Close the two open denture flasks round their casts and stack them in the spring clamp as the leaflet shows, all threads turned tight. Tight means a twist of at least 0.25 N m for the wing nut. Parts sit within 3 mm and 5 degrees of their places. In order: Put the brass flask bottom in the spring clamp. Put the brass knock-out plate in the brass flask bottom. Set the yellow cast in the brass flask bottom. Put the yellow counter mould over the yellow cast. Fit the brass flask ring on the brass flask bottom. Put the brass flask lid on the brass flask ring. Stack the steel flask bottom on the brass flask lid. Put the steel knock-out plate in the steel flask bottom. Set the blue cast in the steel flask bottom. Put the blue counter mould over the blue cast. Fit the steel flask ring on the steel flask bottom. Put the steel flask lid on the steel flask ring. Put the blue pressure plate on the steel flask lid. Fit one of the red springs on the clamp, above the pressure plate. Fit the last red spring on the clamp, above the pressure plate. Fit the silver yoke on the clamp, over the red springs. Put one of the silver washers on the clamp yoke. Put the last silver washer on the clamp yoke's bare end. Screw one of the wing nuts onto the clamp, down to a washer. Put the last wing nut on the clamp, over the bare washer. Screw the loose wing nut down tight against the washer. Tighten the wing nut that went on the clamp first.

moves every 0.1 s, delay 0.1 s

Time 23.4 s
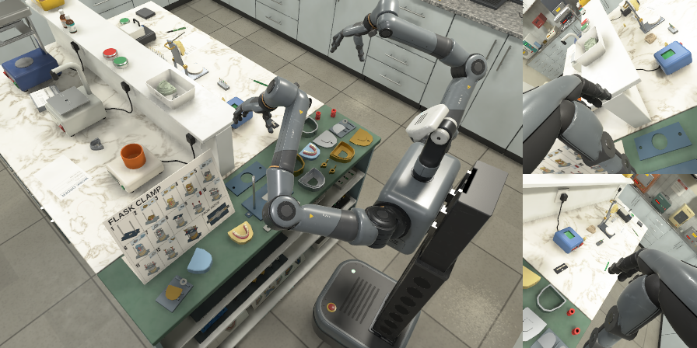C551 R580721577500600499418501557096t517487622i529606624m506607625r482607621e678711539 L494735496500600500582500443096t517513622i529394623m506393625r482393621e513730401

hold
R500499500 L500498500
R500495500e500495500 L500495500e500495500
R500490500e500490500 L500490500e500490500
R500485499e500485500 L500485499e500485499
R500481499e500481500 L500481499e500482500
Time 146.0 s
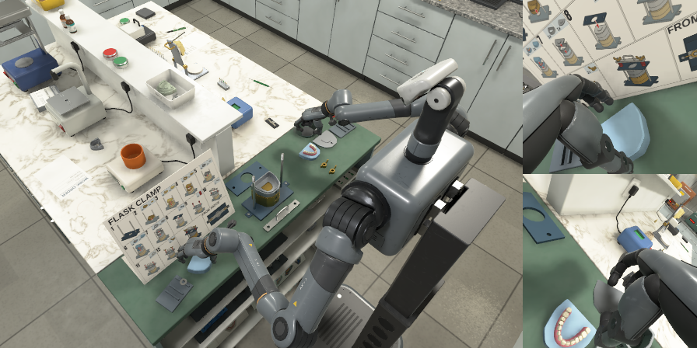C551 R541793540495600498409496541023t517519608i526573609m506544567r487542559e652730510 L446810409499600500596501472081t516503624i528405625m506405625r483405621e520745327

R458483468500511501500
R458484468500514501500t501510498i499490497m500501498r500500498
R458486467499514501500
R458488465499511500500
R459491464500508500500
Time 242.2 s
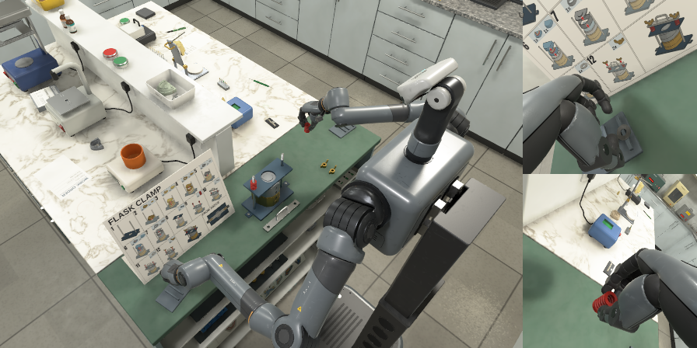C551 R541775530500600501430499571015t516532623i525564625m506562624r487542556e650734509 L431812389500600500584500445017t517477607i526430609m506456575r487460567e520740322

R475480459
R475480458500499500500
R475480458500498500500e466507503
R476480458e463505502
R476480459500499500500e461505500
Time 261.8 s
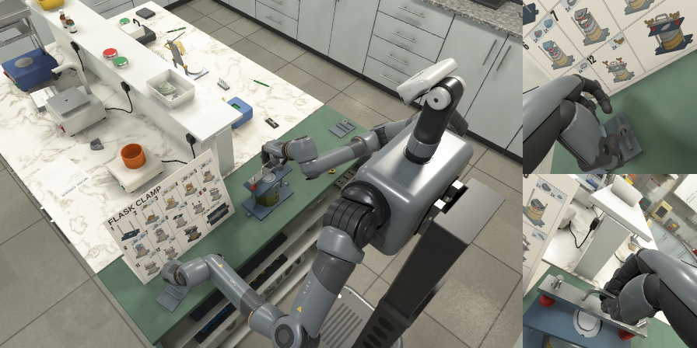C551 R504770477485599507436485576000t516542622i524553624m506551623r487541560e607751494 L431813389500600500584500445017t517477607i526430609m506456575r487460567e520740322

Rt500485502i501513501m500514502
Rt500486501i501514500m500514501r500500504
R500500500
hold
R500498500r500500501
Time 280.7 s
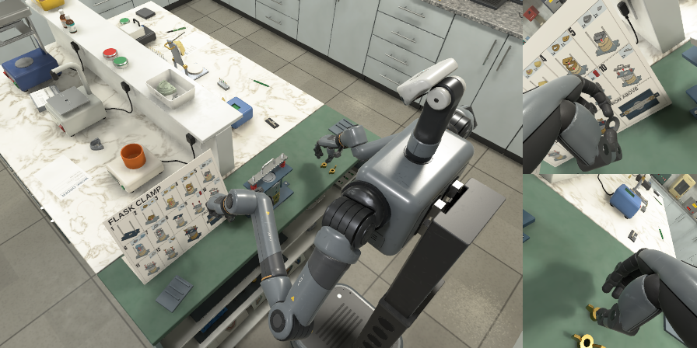C551 R564810519500600499431500572026t517526623i525568625m506569625r487540566e668734498 L470780437500600500577500436008t518470607i525437608m506455565r487459558e517751337

Rt500499500m500499500 L528476537500503500500
L528476537500504500500r500499500
L528476537500504499500
L528478536500503499500
L526482534500503500500i500503499
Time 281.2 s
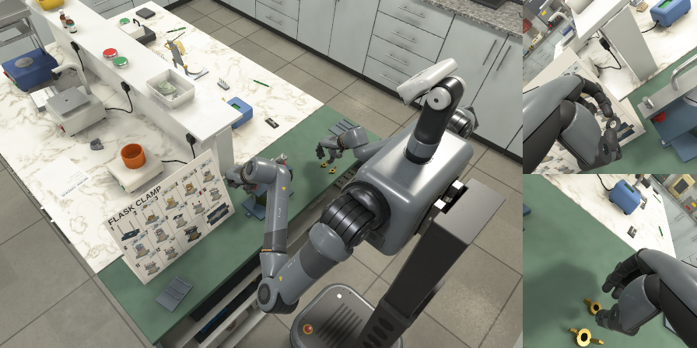C551 R564810520500600499431500572027t517525623i525568625m506568625r487540567e668734497 L485768457500600500573500431007t518470607i525437608m506455565r487458558e509755356

L519494524
L511505514501501499500e498501509
L504507505e499500501
Le500500499
hold
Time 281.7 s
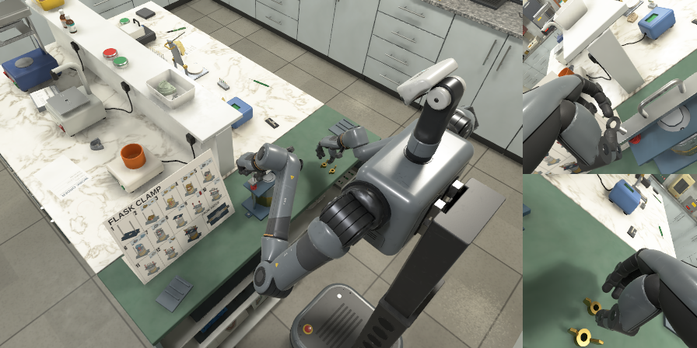C551 R564810520500600499431500572027t517525623i525568625m506568625r487540567e668734498 L491767464501600501571500430007t518470607i525437608m506455565r487458558e508756363

hold
hold
L500502500499500501500
L499505500497500501500
L499506500
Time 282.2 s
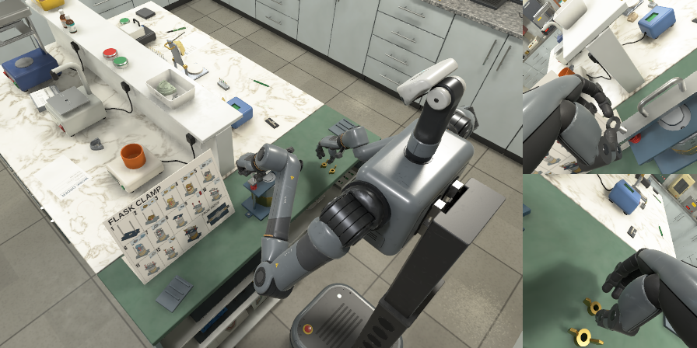C551 R564810520500600499431500572027t517525623i525568625m506568625r487540567e668734498 L490768464500600499571500430007t518470607i525437608m506455565r487458558e508756363

L499505500
L500504500
L500503500
L501504500
L500505500
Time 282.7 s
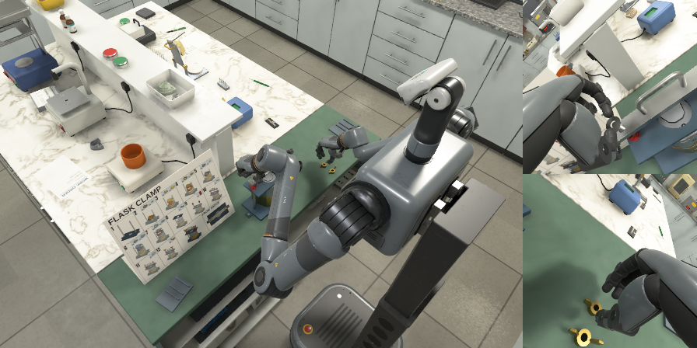C551 R564810520500600499431500572027t517525623i525568625m506568625r487540567e668734498 L490771464500600498571499430007t518470607i525437608m506455565r487458558e508756363

L500504500
L500502500
hold
hold
L500504500499500500500
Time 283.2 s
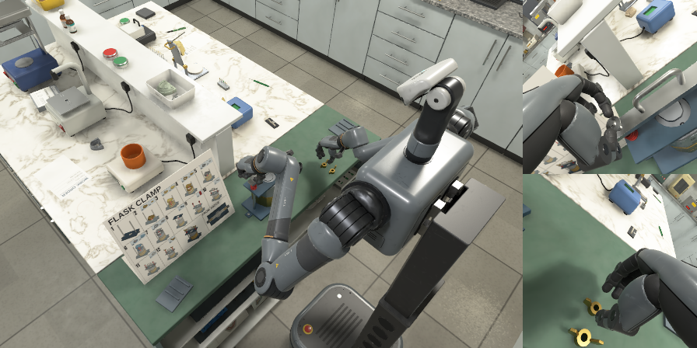C551 R564810520500600499431500572027t517525623i525568625m506568625r487540567e668734498 L490772464500600498571499430007t518470607i525437608m506455565r487458558e508756363

L500508499499500499500
L500508499
L499505500
L500503500
hold
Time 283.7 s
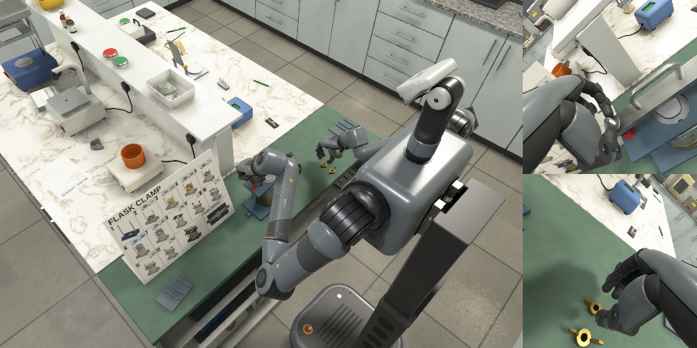C551 R564810520500600499431500572027t517525623i525568625m506568625r487540567e668734498 L490775464501600497571498430007t518470607i525437608m506455565r487458558e509756362

hold
hold
R500506501501495500500 Lt500498500i500502500
R499512502501492500500 L500499500t500499500i500501500
R499513501501494500500 Lt500501500i500499500
R500512500 Lt500502500i500498500
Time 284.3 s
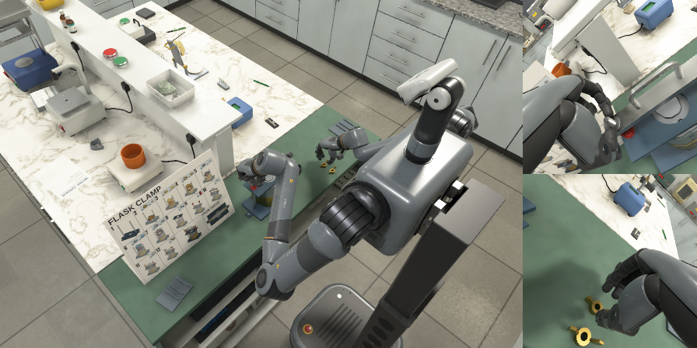C551 R564814521500600500426500567027t517525623i525568625m506568625r487540567e667735498 L490775464501600497571498430007t518470607i525437609m506455565r487458558e509756362

R500511499 Lt500503500i500497500
R500510500 L500498499t500508500i501493500m500501504r500501503
R500510500 L500489499m500500506r500501505
R501510500t500503500i500496500m500497500 L500479500m500500506r500502506
Rt500508500i499494500m500492500 L500470500i500498500m500500506r500501505
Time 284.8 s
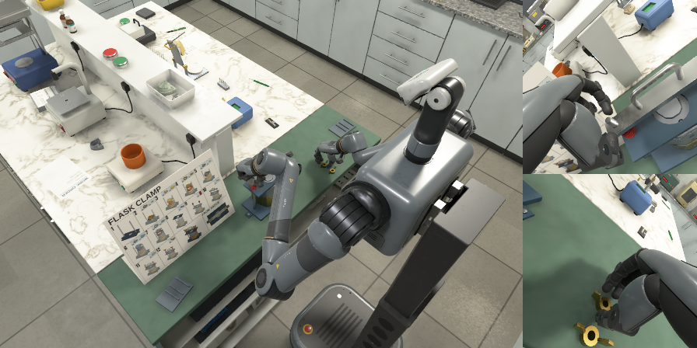C551 R564819520500600501425499566027t517525623i525568625m506568625r487540567e666738496 L490772464501600498571498430018t518477607i526430609m506456569r487459562e508756363

R500502500t500510500i499494500m500490500 L500466500t499501501r500501504
Rt500505500i499494500m500495500 L500470500
Rt500506500i499494500m500496500 L500478501m500500501
Rt501506498i500497499m500498499r500500499 L499488502m500500501
Rt502513496i500495498m500495497r500500497
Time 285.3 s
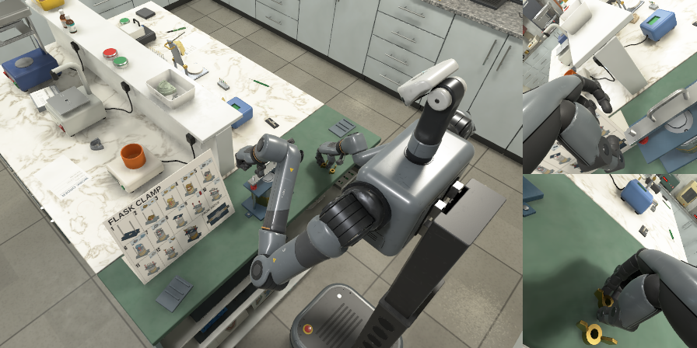C551 R564820520500600501425499566015t516529624i525561626m506560625r487540567e666738496 L491757464501600498571498430019t517479608i526429609m506456574r487460566e505754369

Rt502518494i500494497m500493496
R500502500500500500500r500500497
R500502500t502517495i499492497m500493497r500500497
R500502501r500500497
Rr500500497
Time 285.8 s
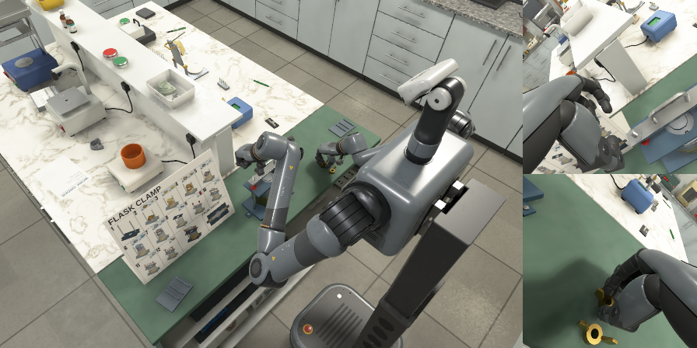C551 R564820520500600500425500566013t516531623i525561624m506560624r487541562e666738496 L490757464501600498571498430019t517479608i526429609m506456575r487460567e505754370

hold
R500494501r500500497e500494504 L497504495
R499481500e503487508 L491510487
R495468498500498500500 L485516477
R490461493500494500500r500501498 L480520469501501500500
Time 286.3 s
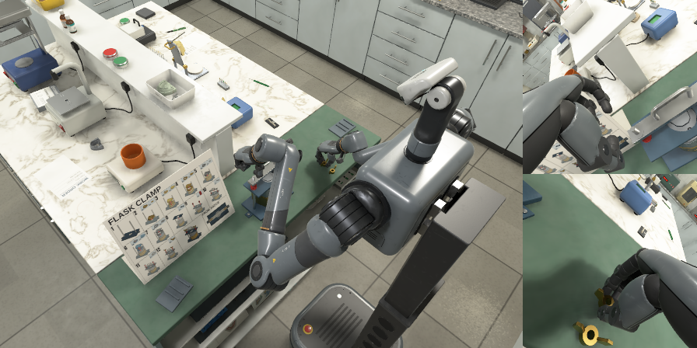C551 R564815520500600500425500566012t516531623i525560624m506560624r487541558e667733499 L488760461501600497571498430019t517479608i526429609m506456575r487460567e506754362

R485457489500490500500 L477523464
R481454486500488500500 L476525463501500501500
R479452486500487500500r500502499 L476526464e516491456
R478451487500487500500 L477526465501500501500
R478451487499486499500 L476525465
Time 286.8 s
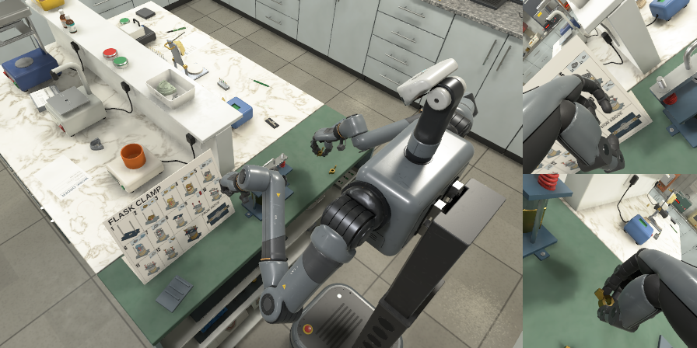C551 R555791514499600501413499550012t516531623i525560624m506560624r486542556e664722508 L475773442500600499571499429019t517479608i526429609m506456575r487460567e515751339

R478451486499486499500 L476525464
R477454484500485500500e483478517 L477525464501499500500
R475458483500484500500 L478524466
R470466480499484500500 L480521471
R463477476499486500500 L485516478
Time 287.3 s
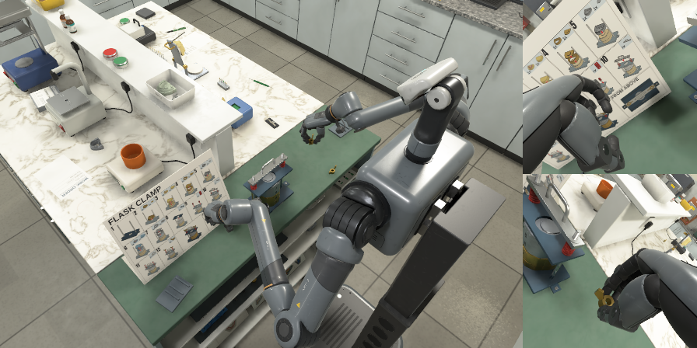C551 R542767506500600501403500524012t516531623i525560624m506560624r486543556e654713516 L463786423500600500571500430019t517479608i526429609m506456575r487460567e523746326

R458489474500487500500 L490510486500500501500
R457500473500488500500 L495505493
R462505475499490500500
R471506481500492500500
R482504488500495501500
